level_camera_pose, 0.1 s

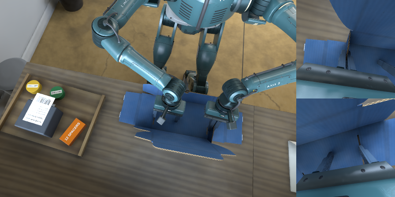R 91 812 231, -4 99 -15, -97 0 23, 79. L 267 785 177, -11 92 -38, -97 0 26, 3. Base. Camera 828, 2 93 36, 100 -2 0
R523703308496599485403500523079 L567696294489592462403500526003 B500500500

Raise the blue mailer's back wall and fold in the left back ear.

R522707307495599486403499525079 L566701296491593465403500525005
